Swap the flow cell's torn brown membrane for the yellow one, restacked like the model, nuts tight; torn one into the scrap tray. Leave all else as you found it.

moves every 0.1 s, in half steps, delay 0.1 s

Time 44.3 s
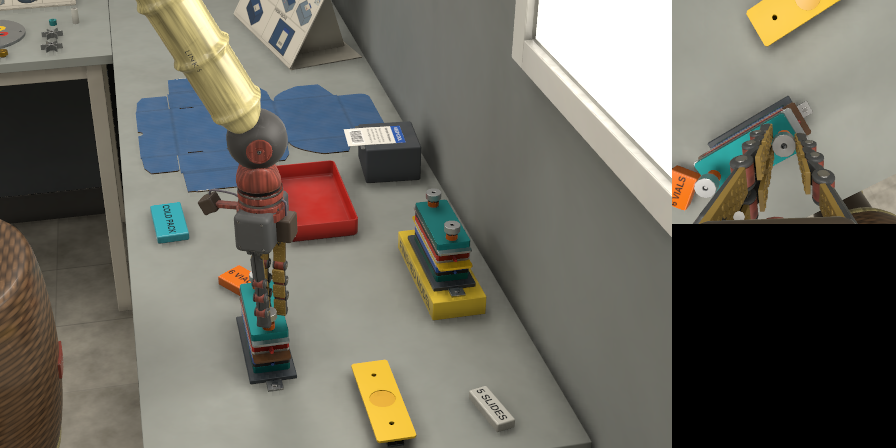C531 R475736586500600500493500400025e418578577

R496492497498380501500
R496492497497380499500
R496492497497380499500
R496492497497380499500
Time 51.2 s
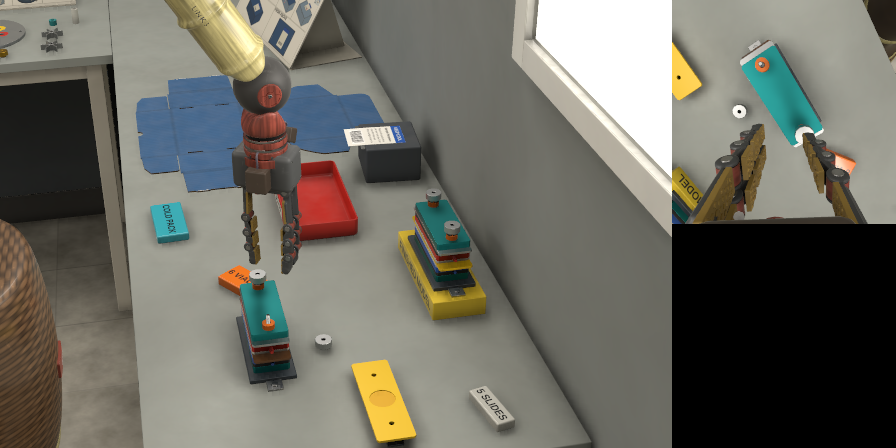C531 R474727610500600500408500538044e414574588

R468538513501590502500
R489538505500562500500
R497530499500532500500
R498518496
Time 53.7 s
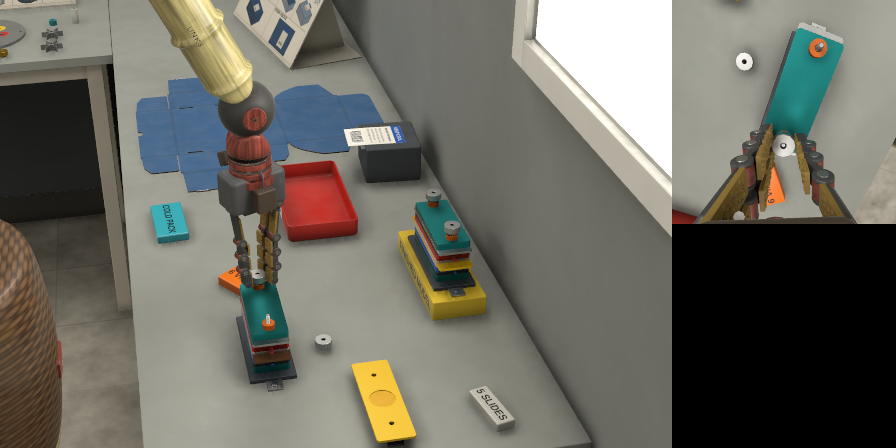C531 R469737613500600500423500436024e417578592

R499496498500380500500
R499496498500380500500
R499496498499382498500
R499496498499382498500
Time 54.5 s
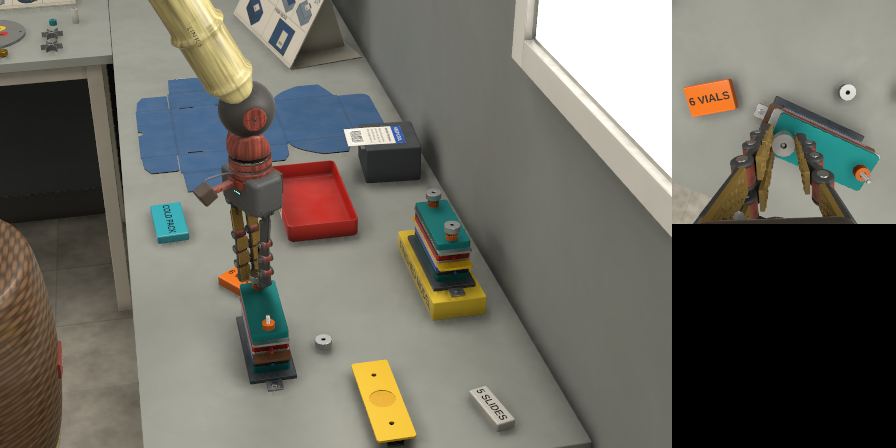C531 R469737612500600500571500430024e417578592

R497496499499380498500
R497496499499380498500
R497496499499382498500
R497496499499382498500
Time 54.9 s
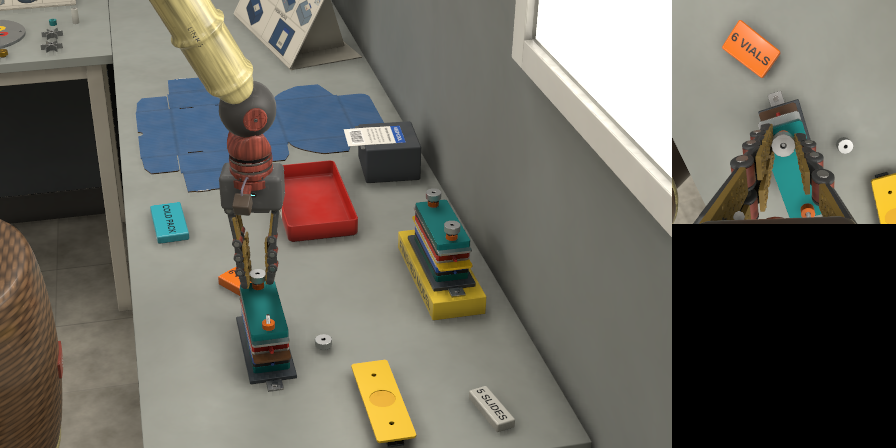C531 R469737613500600501600500505024e417578592

R496496497499380498500
R496496497499380498500
R496496497499380498500
R496496497499380498511
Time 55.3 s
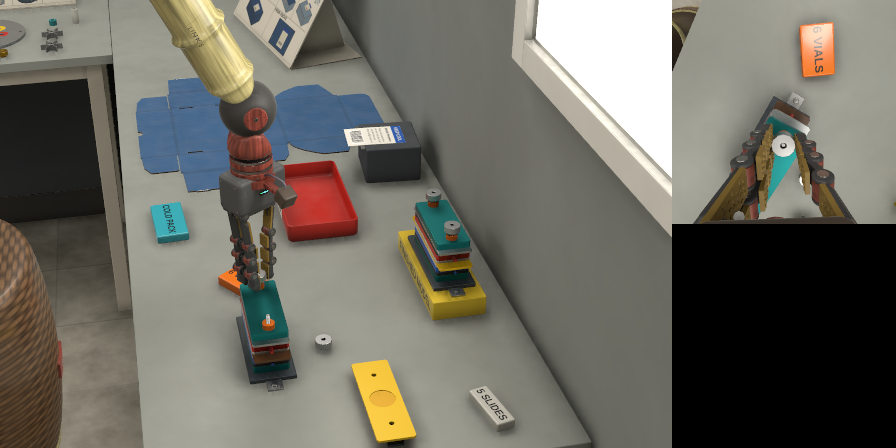C531 R469737613500600500564500577024e417578592

R496496497499380498500
R496496497499388498500
R498496496500428500500
R498496496500470500500
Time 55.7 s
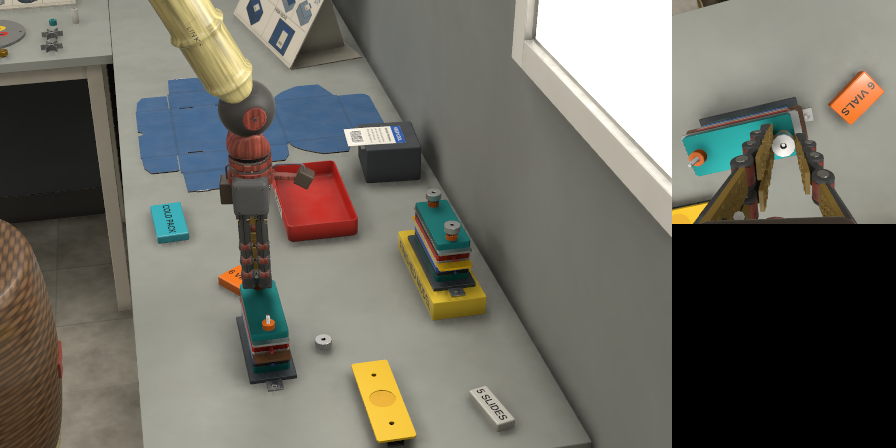C531 R469737613500600500490500599026e417578592

hold
hold
hold
hold
R499496498500546500500
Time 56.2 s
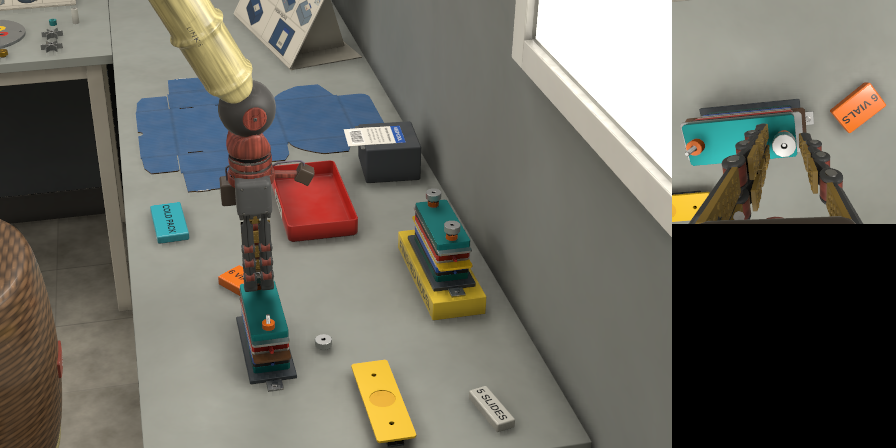C531 R469737613500600500484500599035e417578592

R499496498500592500500
R497496499500618500500
R497498499500620500500
R498496496502620499500
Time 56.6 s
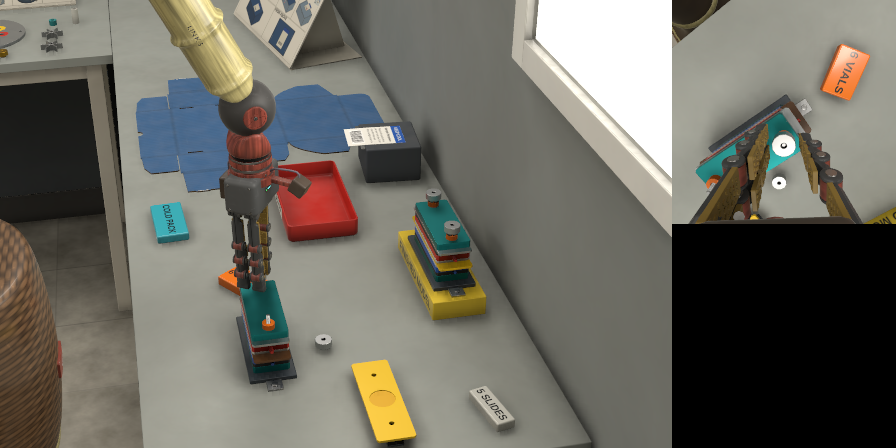C531 R469737613500600500553500585035e417578592

R498496496502620499500
R498496496502620499500
R497498499501620502500
R499498498501620502500
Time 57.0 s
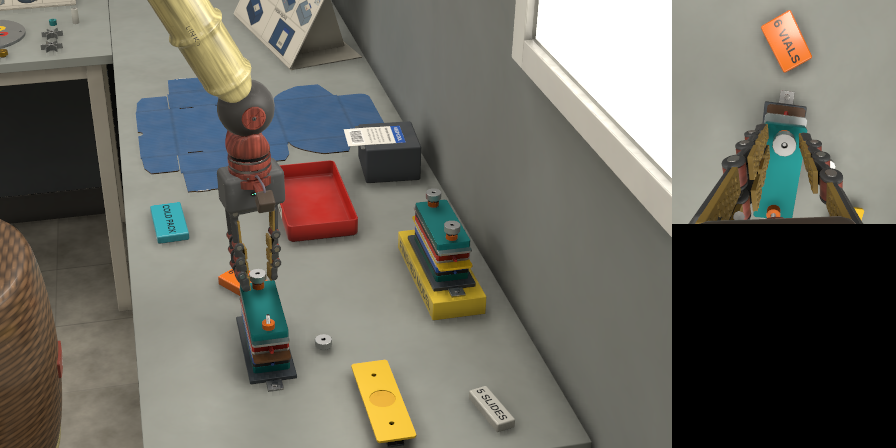C531 R469737613500600500596500528035e416578592

R499498498500620500500
R499496498502620499500
R497496499502620499500
R498496496502620499500
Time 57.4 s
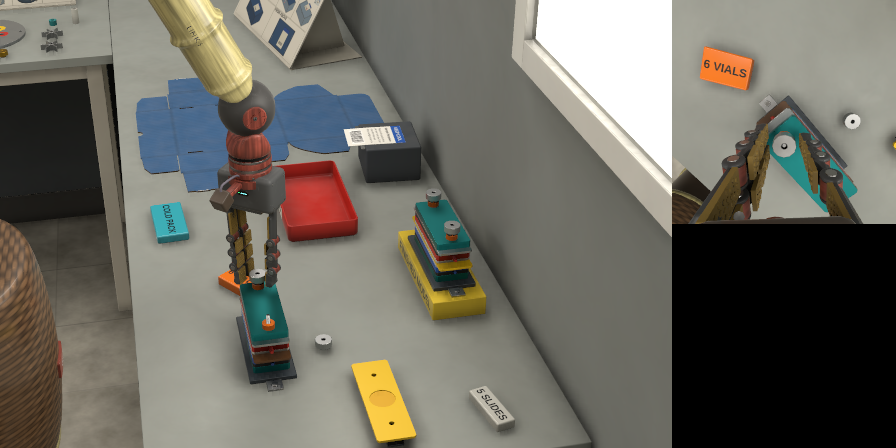C531 R469737613500600500579500439035e416578592

R498498496500620500500
R498496496501620502500
R499496498503620501500
R499496498502620499500
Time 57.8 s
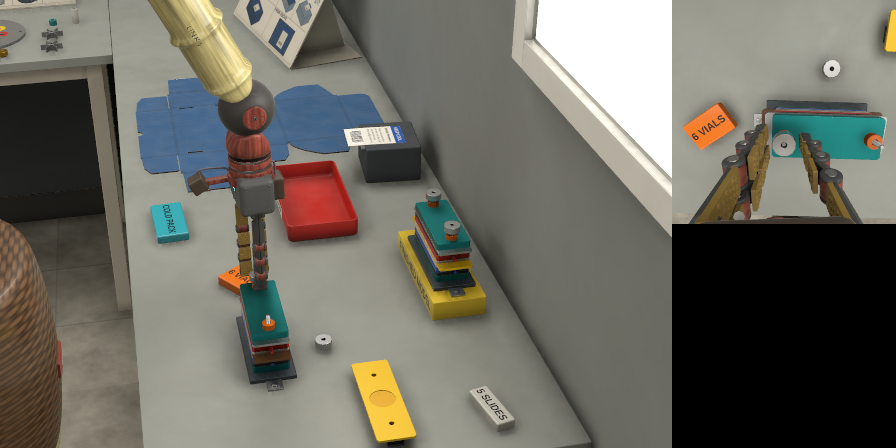C531 R469737613500600500518500402035e416578592

R497498499500620500500
R497496499500620500500
R499496498502620499500
R498496496502618499500
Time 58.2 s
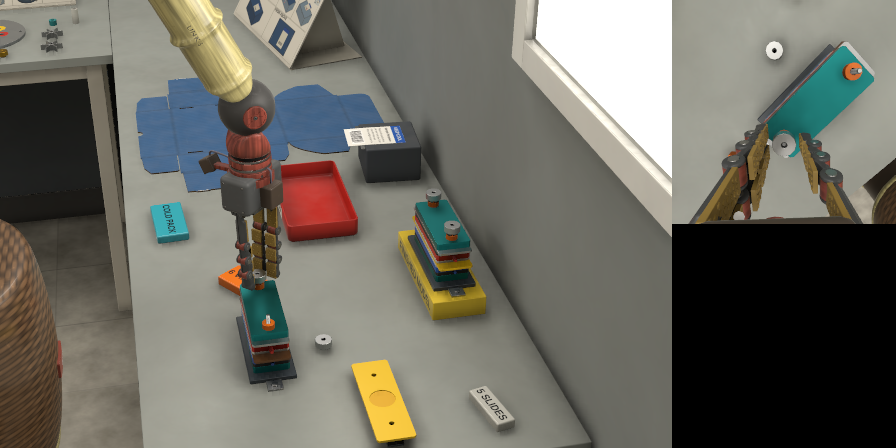C531 R469737613500600499439500421035e416578592

R498498496503618501500
R499498498503620501500
R499496498500620500500
R499496498500620500500
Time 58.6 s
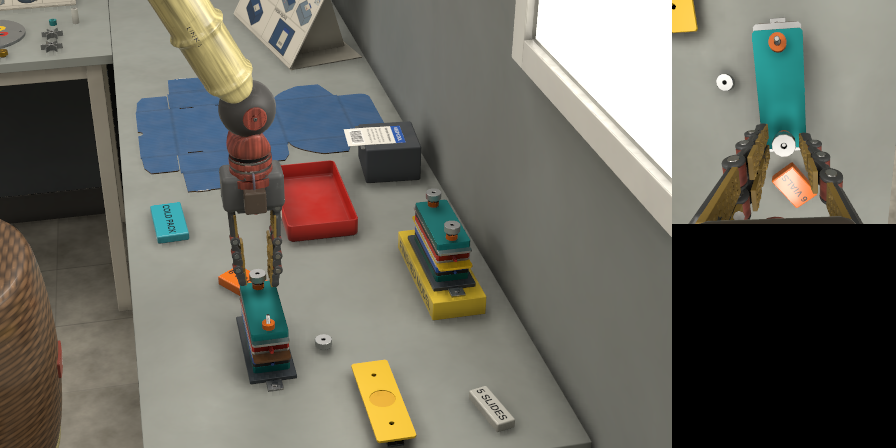C531 R469737613500600500400500491035e416578592

R497496499500620500484
R498498496502620499500
R498496496502612499500
R499496498500574500500
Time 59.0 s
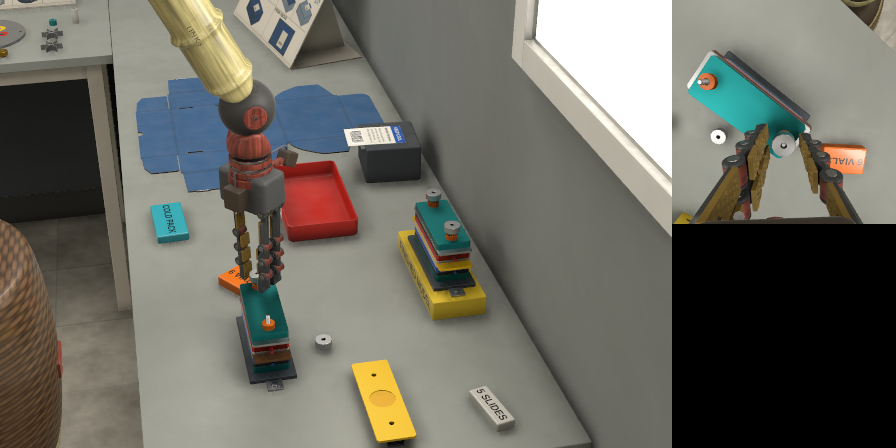C531 R469737613500600500426500568035e416578592

R499496498500524500500
R497498499500458500500
R498498496500410500500
R498498496500384500500
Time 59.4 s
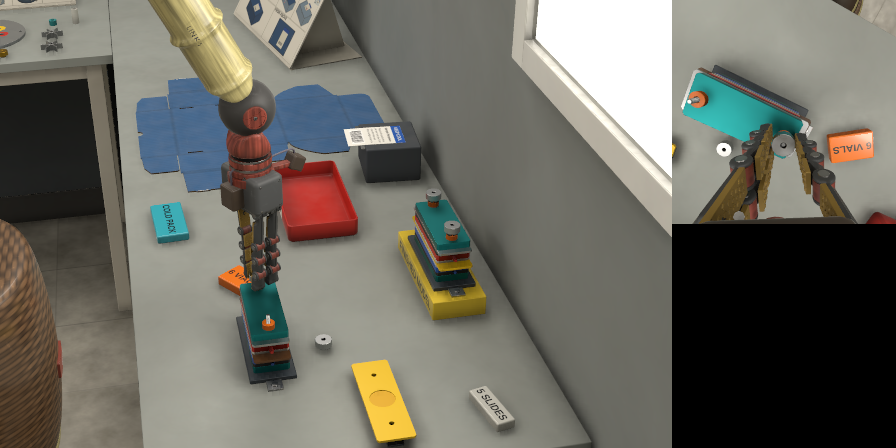C531 R469737613500600500428500570025e416578592

R498498496500380500500
R499498498499380498494
R499496498499380498500
R499496498499380498500
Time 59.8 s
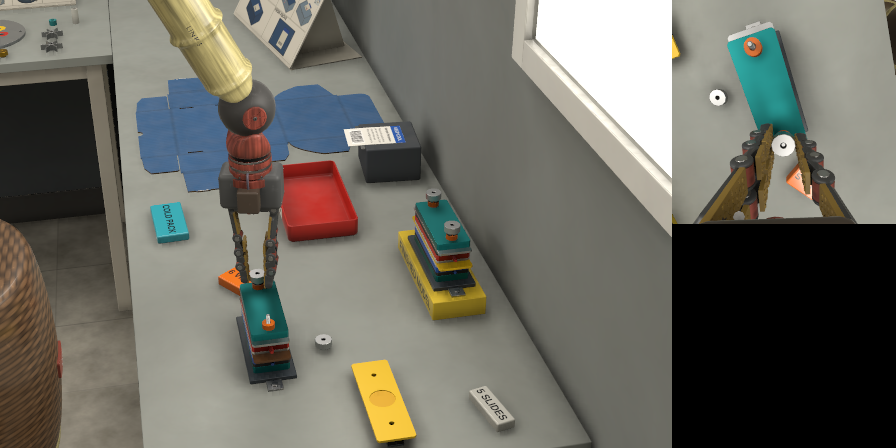C531 R469737613500600500401500484024e416578592

R499496498500380500500
R499496498500380500500
R499496498497380499500
R499496498497380499500
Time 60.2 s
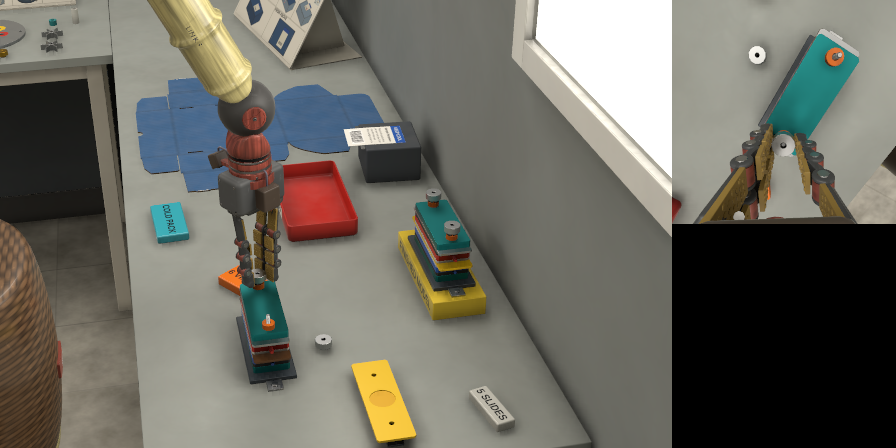C531 R469737613500600500445500416024e416578592

R499496498500380500500
R499496498500380500500
R499496498498380501500
R499496498497380499500
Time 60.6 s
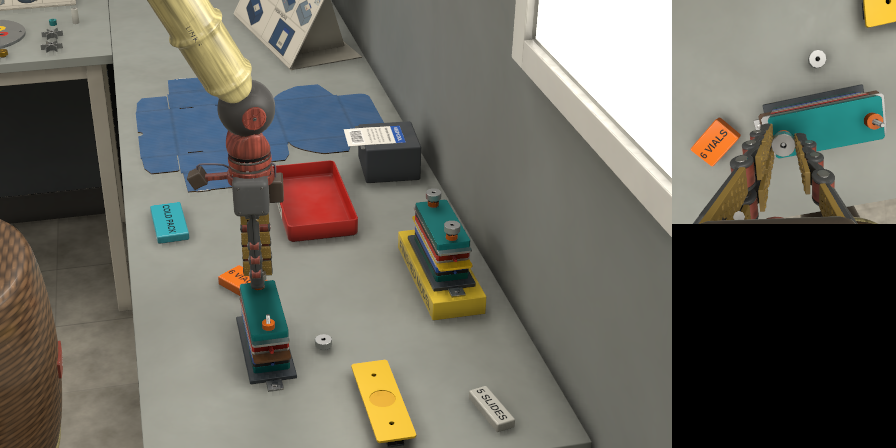C531 R469737612500600500525500403024e416578591

R497496499499380498500
R497496499499380498500
R497496499499380498500
R497496499497380499500
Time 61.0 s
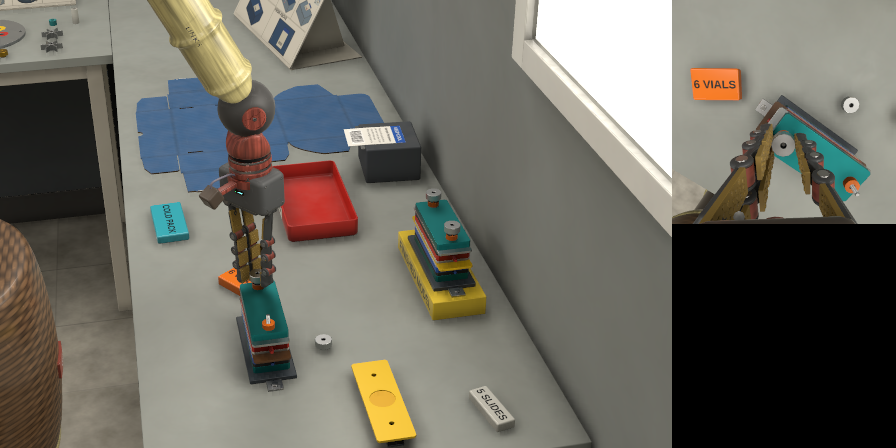C531 R469737612500600500583500445024e416578591

R497496499497380499500
R497496499498380501500
R497496499500380500500
R496496497500380500500
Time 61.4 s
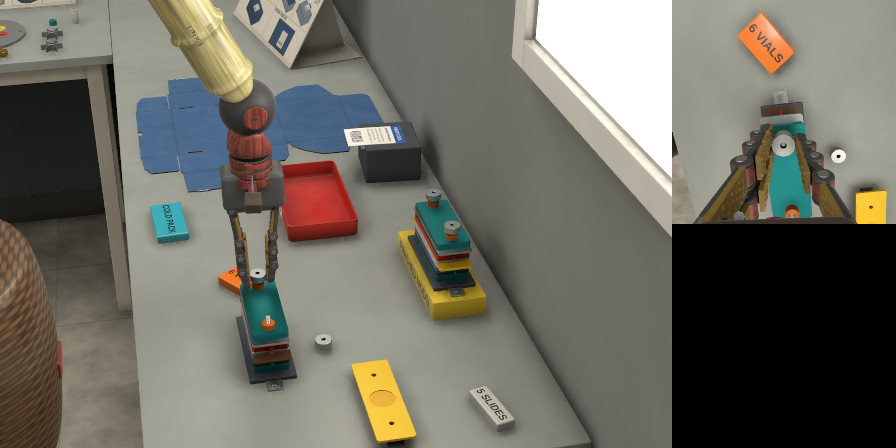C531 R469737613500600500597500525024e416578592

R496496497500380500500
R496496497500380500500
R496496497500380500510
R496496497499380498500
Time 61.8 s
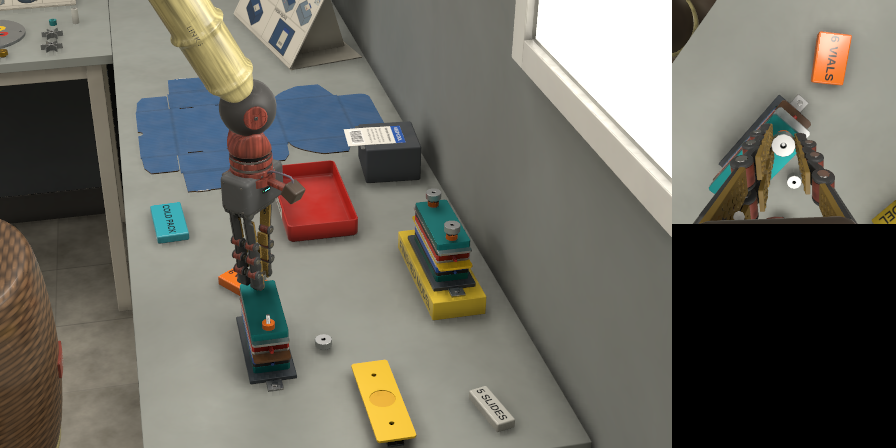C531 R469737613500600500547500588024e416578592

R496496497499386498500
R496496497500426500500
R499496498500470500500
hold
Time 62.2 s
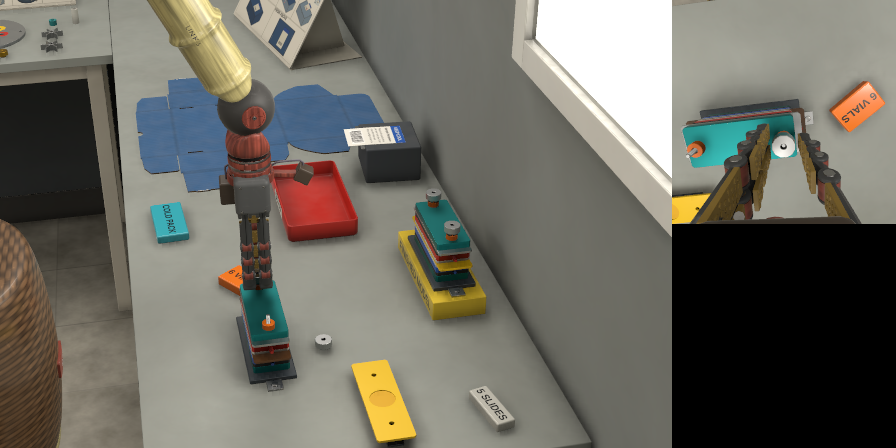C531 R468736613500600500485500599035e416578591

R499498498500500500500
hold
hold
hold
R498496496500546500500
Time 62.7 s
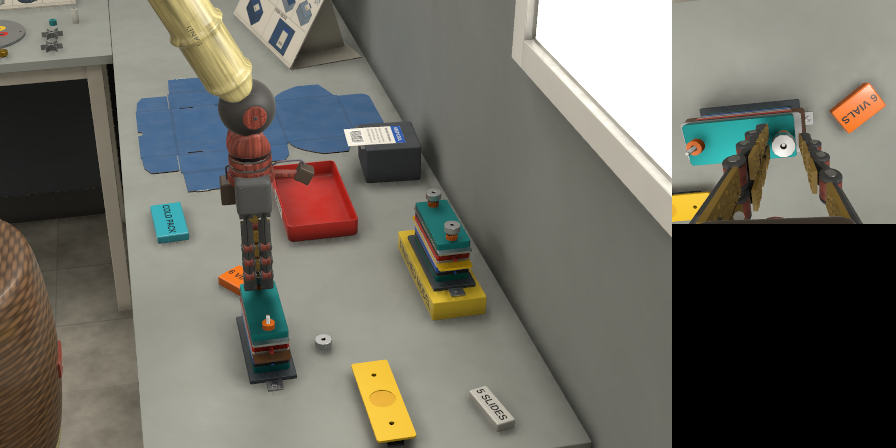C531 R469737613500600500485500599035e416578592

R499496498500592500500
R499496498502618499500
R499498498502620499500
R498498496500620500500
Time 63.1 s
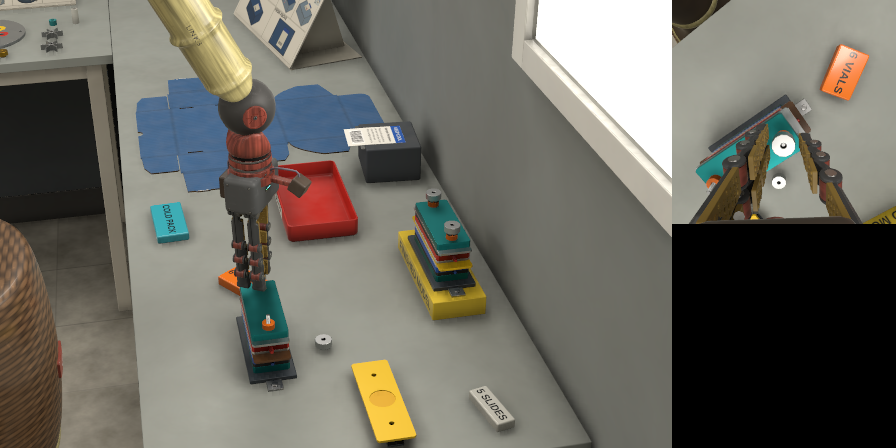C531 R469736613500600500544500590035e416578592

R499496498500620500500
R499496498502620499500
R499496498502620499500
R498498496503620501500
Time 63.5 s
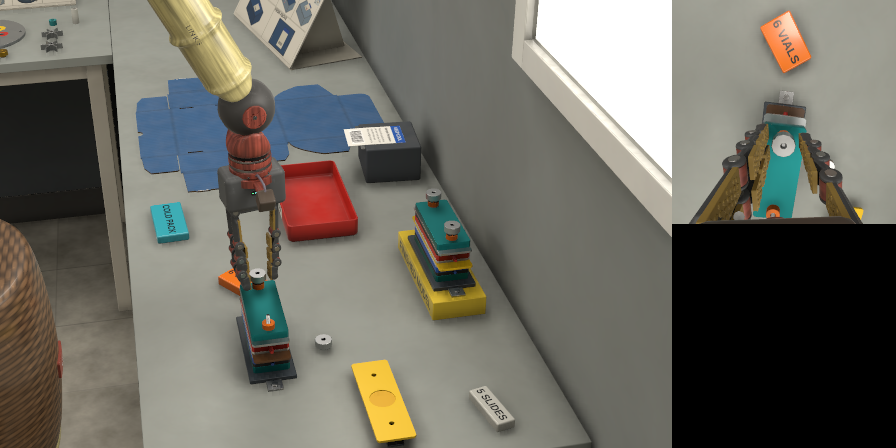C531 R469736613500600500596500528035e416578592

R499496498501620502500
R498498496500620500500
R499496498500620500500
R496498497502620499500
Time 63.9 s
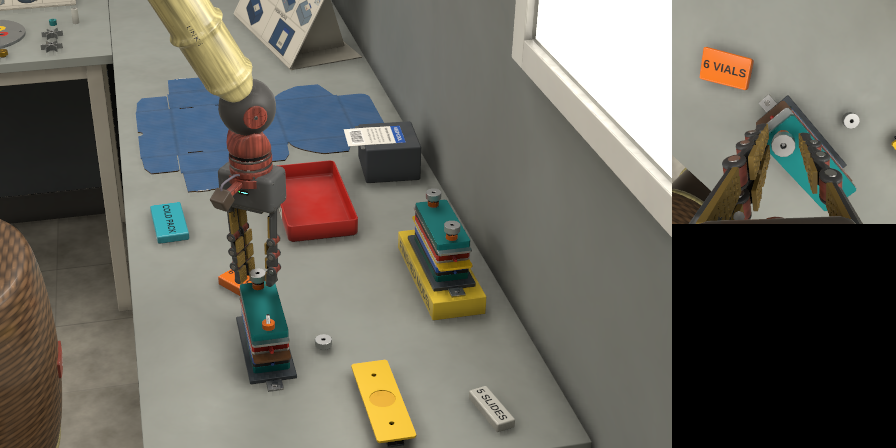C531 R469737613500600500585500447035e416578592

R499496498502620499500
R496496497502620499500
R499496498503620501500
R497498499501618502500
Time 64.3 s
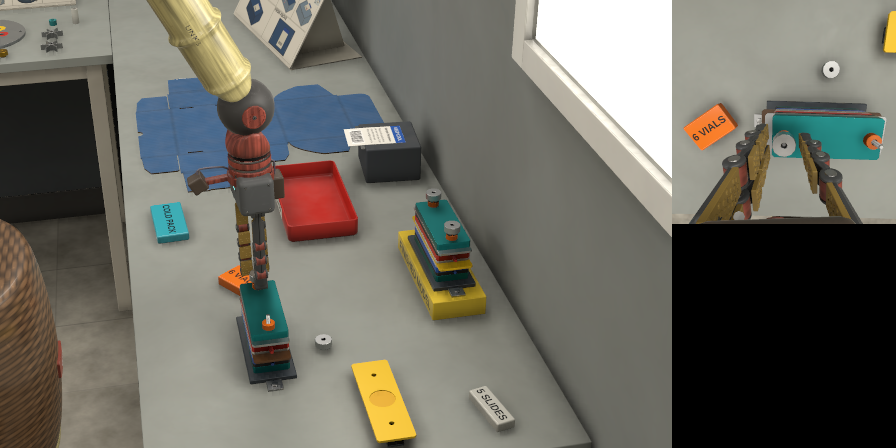C531 R469736613501600500518500402035e416578592

R499498498501618502500
R499496498500620500500
R498496496502620499500
R496496497502620499500
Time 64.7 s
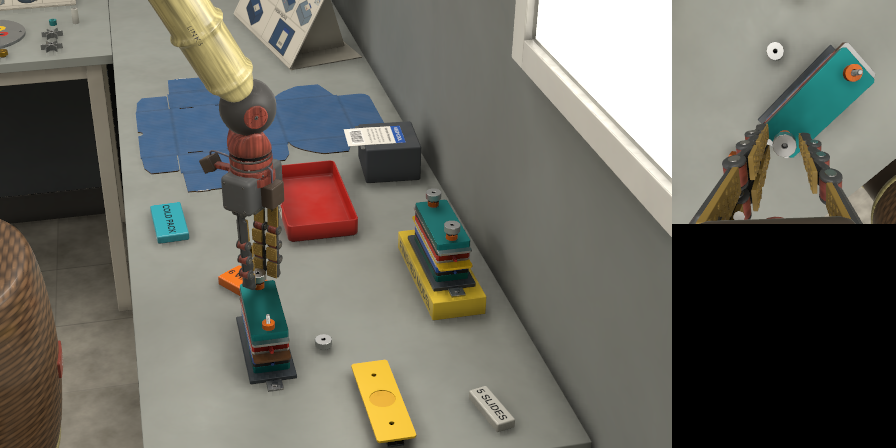C531 R469736613500600500439500420035e416579592

R496498497502620499500
R499496498500620500500
R499498498500620500500
R499496498502620499500
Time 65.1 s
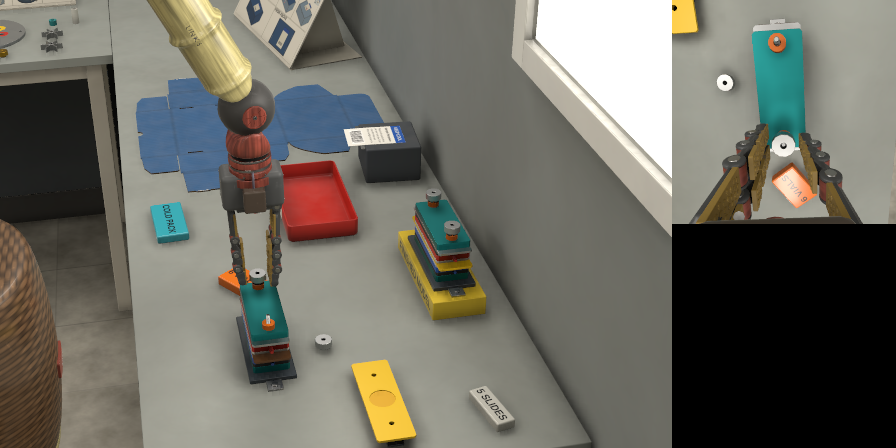C531 R469736613500600499400500502035e416578592

R496498497502620499485
R498496496502620499500
R499498498501612502500
R499496498500574500500
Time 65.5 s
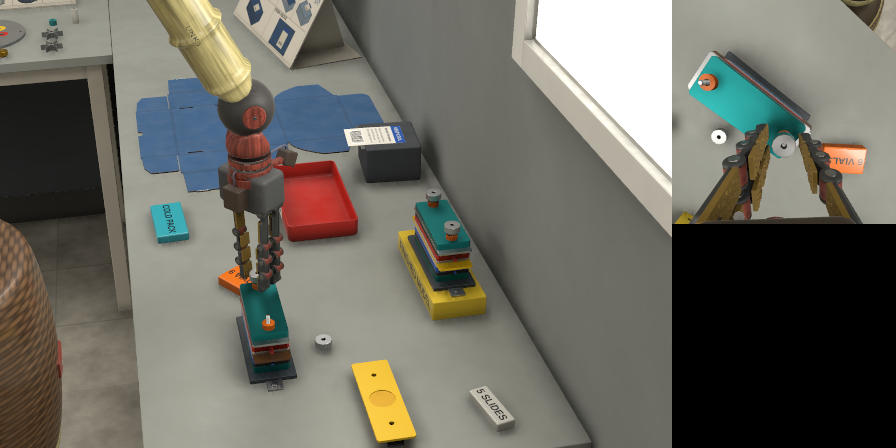C531 R469736613500600500427500568035e416578591

R497496499500522500500
R496496497500458500500
R498496496500410500500
R498496496500386500500
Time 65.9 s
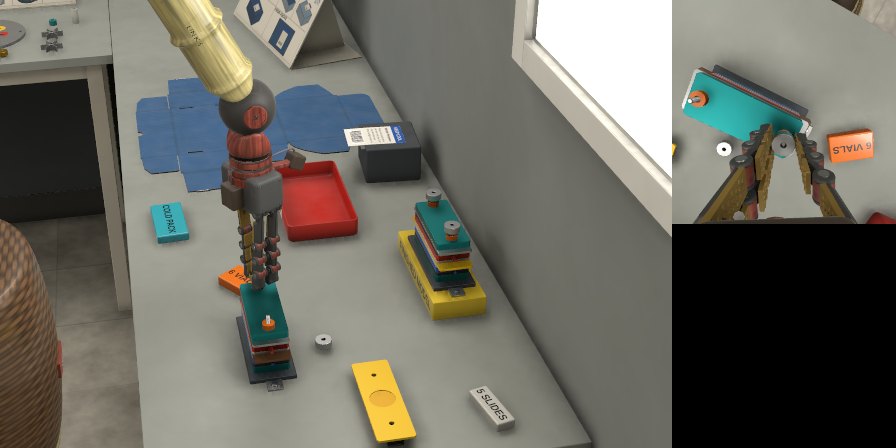C531 R469737613500600500429500570025e416579592

R498496496500380500494
R498496496500380500500
R498496496500380500500
R498496496499380498500
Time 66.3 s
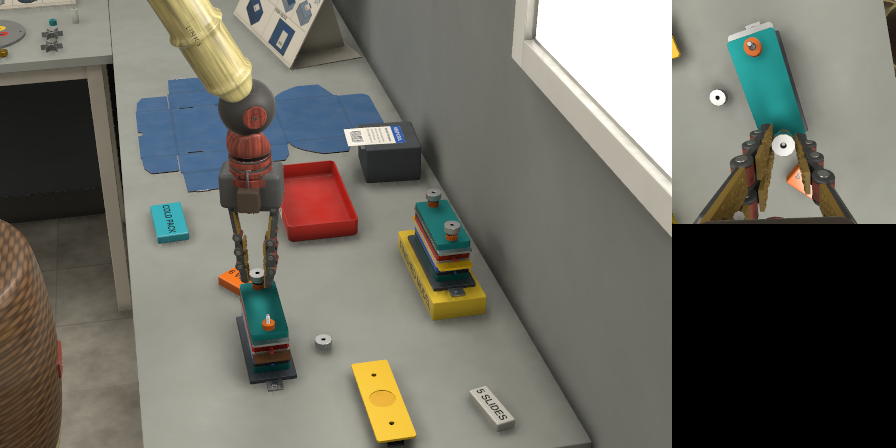C531 R469736613500600500400500495025e416578591

R499496498499380498500
R499496498499380498500
R499496498498380501500
R499496498498380501500
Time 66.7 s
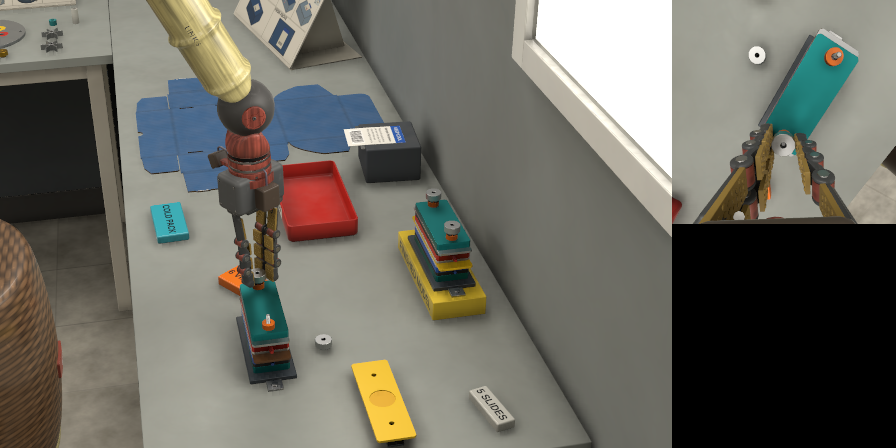C531 R469736613500600500445500416024e416578591

R499496498500380500500
R499496498499380498500
R499496498499378498500
R499496498499380498500
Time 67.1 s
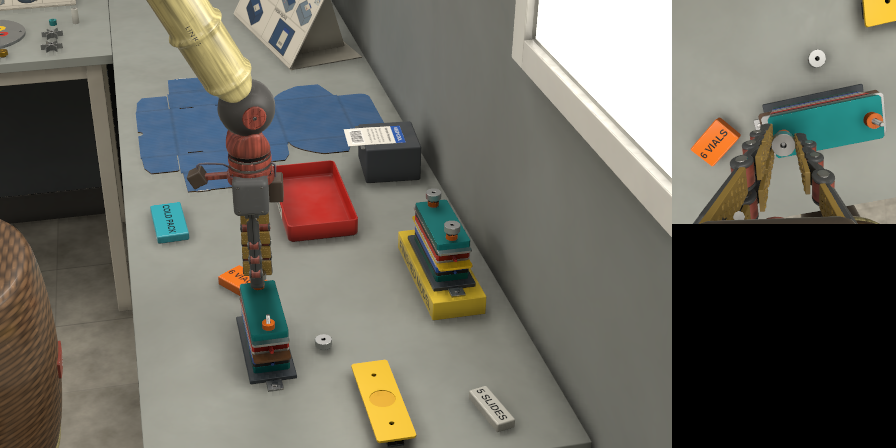C531 R469736612500600500515500401024e416578591

R499496498498380501500
R499496498497380499500
R497496499499380498500
R497496499499380498500
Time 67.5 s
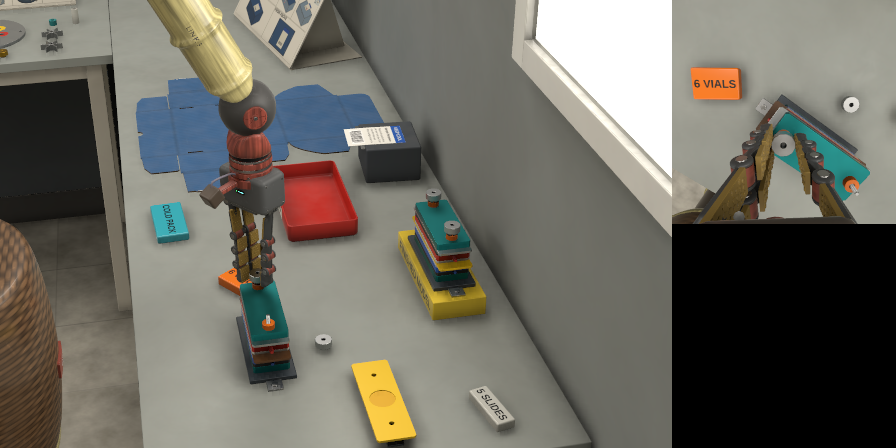C531 R469736612500600500583500445024e416578591

R497496499499380498500
R497496499499380498500
R497496499499380498500
R497496499499380498500
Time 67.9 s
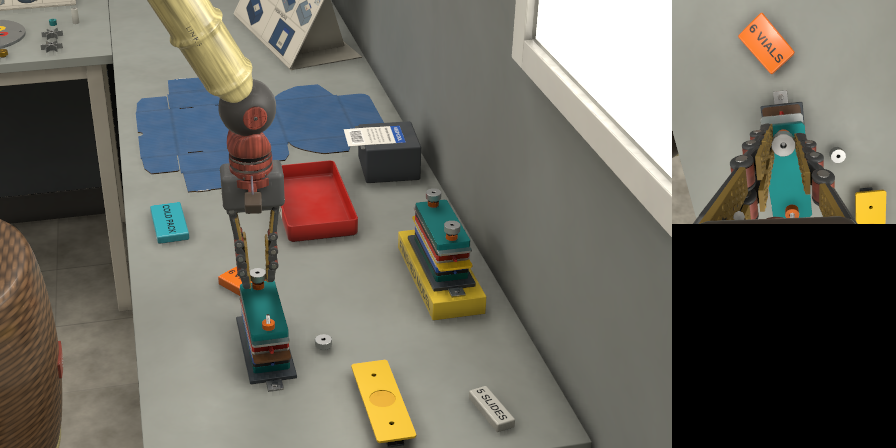C531 R469736613500600500597500525024e416578591

R497496499500380500500
R496496497500380500500
R496496497500380500510
R496496497499380498500
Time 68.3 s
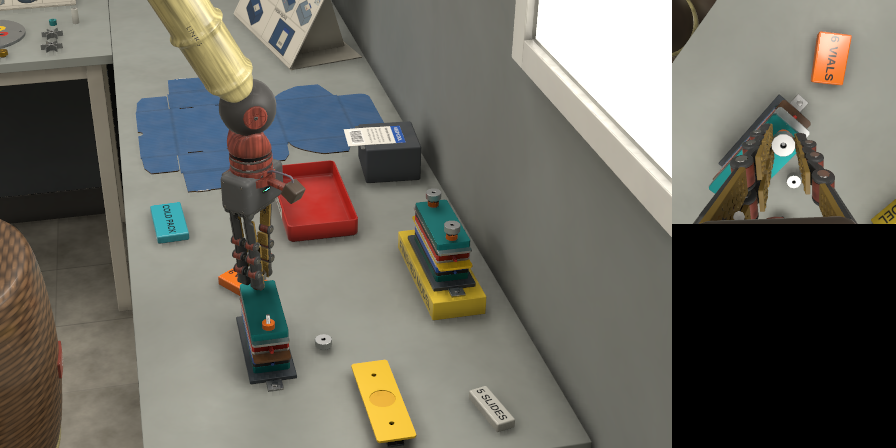C531 R469736613500600500547500588024e416578591

R496496497499388498500
R496496497500426500500
R496496497500468500500
R499496498500494500500
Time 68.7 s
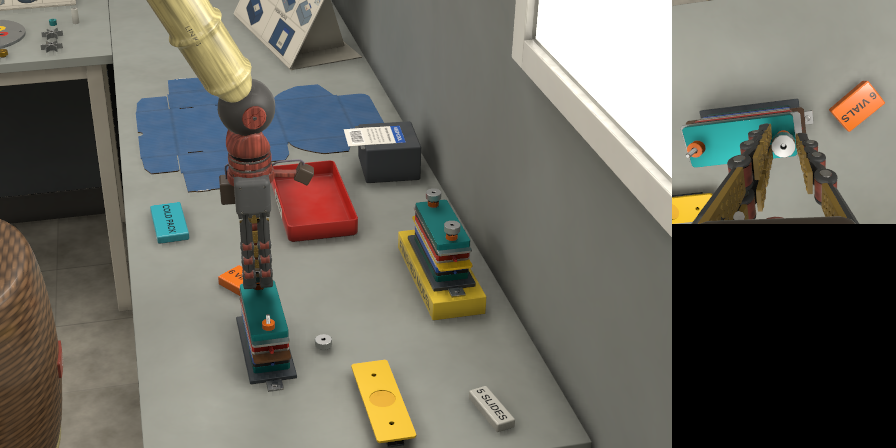C531 R469736613500600500485500599031e416578591

hold
hold
hold
R498496496
hold
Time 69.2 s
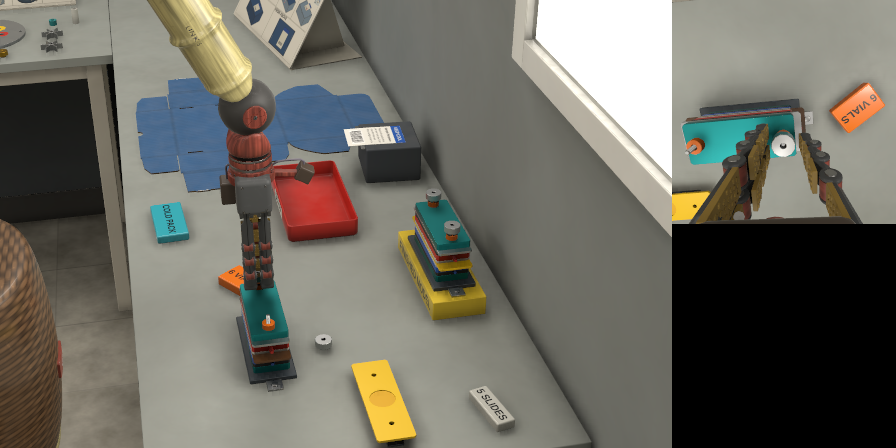C531 R469736613500600500484500599035e416578591

hold
hold
R499498498500546500500
R499498498500592500500
R499496498500618500500
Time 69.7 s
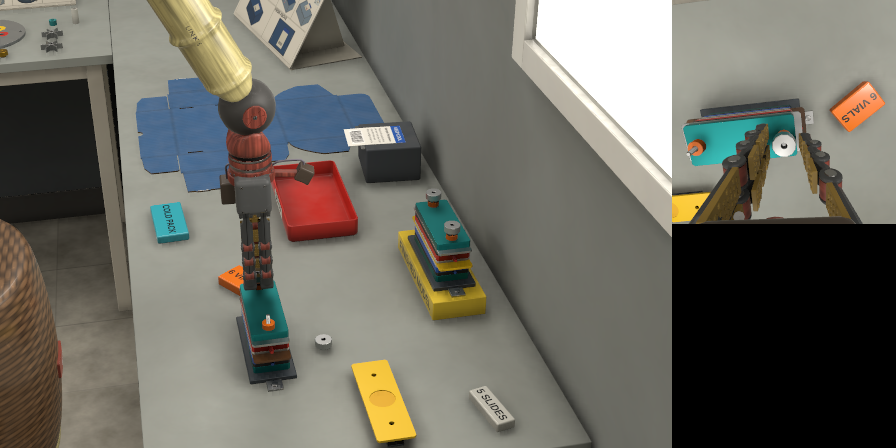C531 R469736613500600500494500600035e416578591

R497496499502620499500
R496496497502620499500
R496498497502620499500
R501496497500620500500
